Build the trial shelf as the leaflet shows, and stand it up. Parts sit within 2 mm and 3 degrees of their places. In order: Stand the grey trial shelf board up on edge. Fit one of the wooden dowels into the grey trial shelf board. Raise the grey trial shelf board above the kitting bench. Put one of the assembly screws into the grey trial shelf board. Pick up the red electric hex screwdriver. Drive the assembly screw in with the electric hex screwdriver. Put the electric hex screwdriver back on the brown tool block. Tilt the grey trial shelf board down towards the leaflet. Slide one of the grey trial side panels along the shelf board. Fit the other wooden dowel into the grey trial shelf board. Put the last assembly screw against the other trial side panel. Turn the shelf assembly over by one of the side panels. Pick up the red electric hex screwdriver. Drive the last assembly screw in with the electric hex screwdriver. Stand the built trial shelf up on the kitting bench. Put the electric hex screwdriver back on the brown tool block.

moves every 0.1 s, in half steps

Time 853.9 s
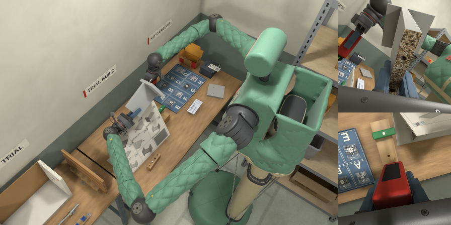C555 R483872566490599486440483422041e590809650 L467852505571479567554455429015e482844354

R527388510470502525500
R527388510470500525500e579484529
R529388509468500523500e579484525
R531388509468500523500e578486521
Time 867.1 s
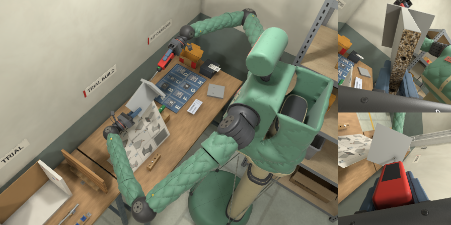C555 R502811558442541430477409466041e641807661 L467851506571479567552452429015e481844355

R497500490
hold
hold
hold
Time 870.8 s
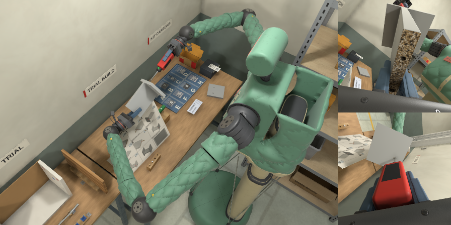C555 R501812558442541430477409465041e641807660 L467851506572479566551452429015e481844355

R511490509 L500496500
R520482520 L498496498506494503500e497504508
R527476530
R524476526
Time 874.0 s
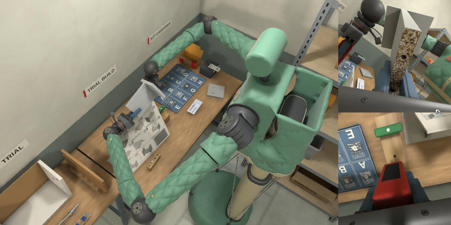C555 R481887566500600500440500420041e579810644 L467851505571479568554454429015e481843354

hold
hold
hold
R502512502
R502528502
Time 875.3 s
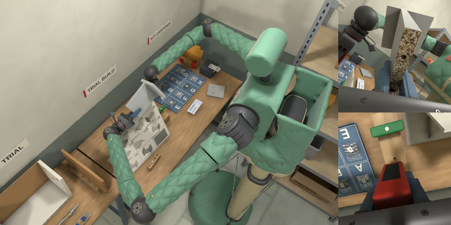C555 R481896566500600500440500420041e578815643 L467851505571479568554454429015e481843354

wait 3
R504494502
R506494501
hold
hold
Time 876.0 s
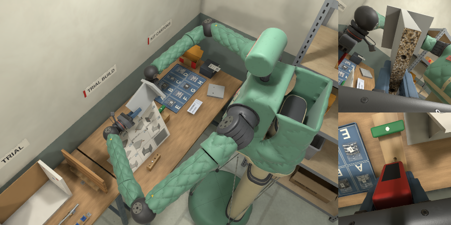C555 R481896566500600500440500420041e579815643 L467851505571479568554454429015e481843354

hold
R502516500
R502538500
R504546502
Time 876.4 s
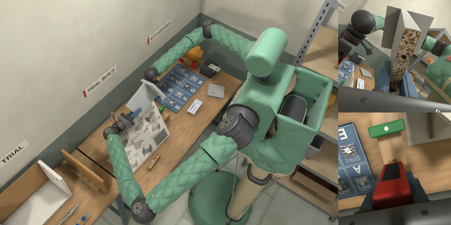C555 R481902566500600500440500420041e578817642 L467851505571479568554454429015e481843354

R504542504
R504530502
R504518502502500500528
hold
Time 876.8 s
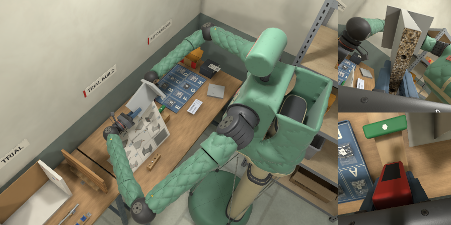C555 R481909566500600500440500420052e579821641 L467851505571479568554454429015e481843354

R504498502
R502498500500500500500
R502498500
hold
hold
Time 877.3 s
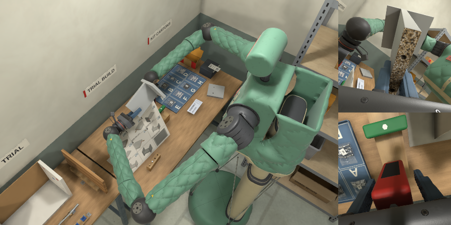C555 R481909566500600500440500420069e578821641 L467851505571479568554454429015e481843354

hold
R504458502 L543484482493498489500
R504418502 L581474464484494477500
R504400498 L598468455482494476500
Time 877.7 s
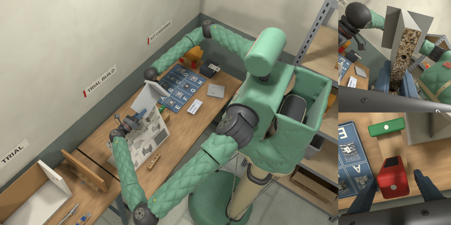C555 R481898566500600500440500420069e579817643 L477849501566478572551443436015e485840346

R506406497 L602468454482496474500e530458435
R502440500 L598470457482496474500
R500476504500502500500 L595472459483494471500
R501476510502516502500 L593476461483496471500
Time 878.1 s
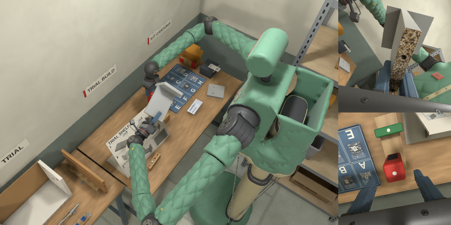C555 R482887566500600500438500421069e579811644 L498843491558477578541425448015e493828330

R500450518503530506500 L591482466483496471500
R502436522503536508500 L577500483485496473500
R506436526503538510500 L549522504487496473500
R505438530503538510500e511470511 L497538528487496471500
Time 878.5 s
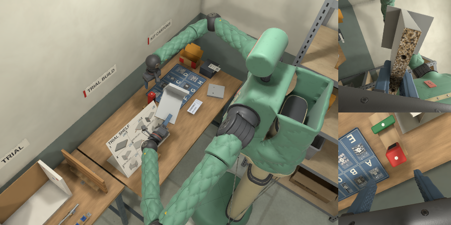C555 R482874571494600503419497441069e583807647 L510846489550476583525412460015e499824323

R503438532503538508497e511472511 L448546549487496471500e474554549
R503442532501536508500 L425546557489496471500
R503442530501536508500 L419546558489496471500
R507438530501538510500 L419544558489494471500
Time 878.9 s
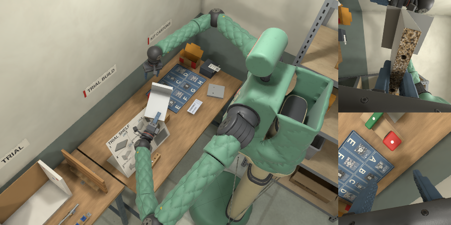C555 R481862578489599507406492466066e587801650 L493857501542475587505405470015e494834333

R511438529501536510497 L430536551489494473500
R513436529501536510500 L459520530494498482500
R510436525499536510500 L491502509
R512436521499538512500
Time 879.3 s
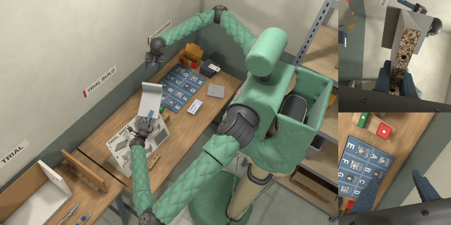C555 R483849584484598510401485493063e593796653 L485862507537475589495403475015e491840339

R512434519499538512497
R514434517497536512500 L502494500504498502500
R513436511497536510500
R518438498497536510500e500476502
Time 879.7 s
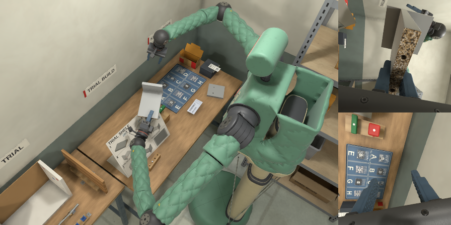C555 R485835586479597514405477520060e597792655 L485861507537475589496403474015e491840339

R521436488497536512496
R526442478495536514500
R527452465495536512500
R528458455495536512500
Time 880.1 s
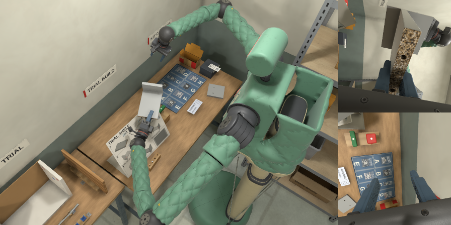C555 R490824580474595517417469546056e597788656 L485861507537475589496403474015e491840339

R525466449495534514497
R525474447493536515500
R523480444493534515500
R523486442493534515500
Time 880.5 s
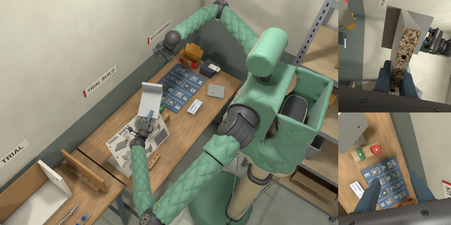C555 R495819568468593521436463567053e592787653 L485861507537475589496403474015e491840339

R523490442491534515500
R522494438491534515500
R521496440491534515500e454504480
R521498440491534515500e454480480
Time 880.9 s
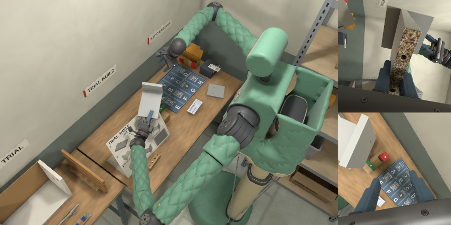C555 R499818555464590524460462583053e582788649 L485861507537475589496403474015e491840339

R521500440491534515500e454470476 Le491502511
R520504438490534517500e449462473
R516504438490532517500e451466472 Le493502513
R516510438488532517500e449462469
